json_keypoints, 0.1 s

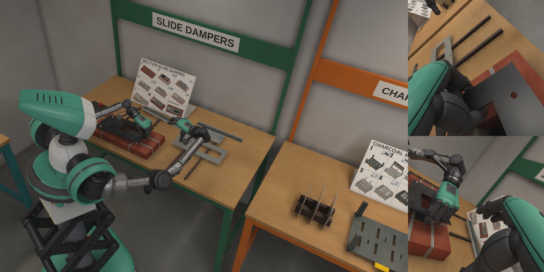R 612 -17 193, -5 58 -82, -6 81 58, 96, tips 15 -12 123, 21 106 124, 4 106 125, -13 107 122, -28 104 102. L 530 157 68, 5 -13 -99, -37 92 -14, 0, tips 17 -35 122, 17 -53 125, 6 -46 62, -10 -43 56, -22 -42 51. Base. Camera -245 -1133 1397, 52 54 -66, 76 -64 8
{"right": {"points": [618.1, -86.6, 291.2, 615.3, -64.6, 159.8, 607.8, 29.7, 226.9], "thumb": [15.0, -12.1, 123.1], "index": [21.1, 105.7, 124.2], "middle": [4.0, 106.4, 125.3], "ring": [-12.5, 106.7, 121.6], "little": [-28.2, 104.4, 102.2]}, "left": {"points": [523.8, 172.5, 186.4, 525.9, 166.3, 66.1, 533.3, 147.9, 68.9], "thumb": [17.3, -34.8, 121.9], "index": [17.1, -53.0, 124.5], "middle": [6.4, -45.7, 62.3], "ring": [-9.9, -42.9, 56.2], "little": [-21.9, -41.9, 50.9]}, "base": [0.0, 0.0, 0.000]}

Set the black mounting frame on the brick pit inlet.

{"right": {"points": [617.4, -86.7, 291.5, 614.9, -64.4, 160.1, 607.3, 29.7, 227.4], "thumb": [14.9, -12.0, 123.1], "index": [21.1, 105.6, 124.3], "ring": [-12.6, 106.7, 121.6], "little": [-28.2, 104.3, 102.2]}, "left": {"points": [524.6, 171.4, 185.2, 525.0, 166.9, 64.8, 532.5, 148.5, 67.2], "thumb": [19.2, -49.4, 117.0], "index": [18.5, -43.2, 120.9], "middle": [6.4, -44.7, 63.2], "ring": [-10.0, -42.7, 56.1], "little": [-21.2, -41.1, 51.4]}, "base": [0.0, -0.1, 0.000]}
